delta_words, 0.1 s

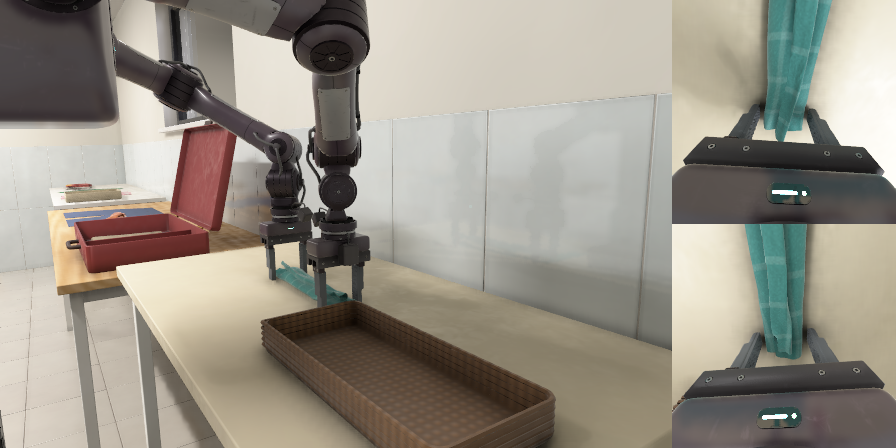R 0 290 872, 0 100 0, 86 0 50, 65. L -119 290 1090, 0 100 0, -86 0 -51, 68. Base. Camera 302, 0 16 99, 100 3 0

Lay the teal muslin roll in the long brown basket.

R right 0 tipaway 0 close 40 L right 0 tipaway 0 close 40 B500500500
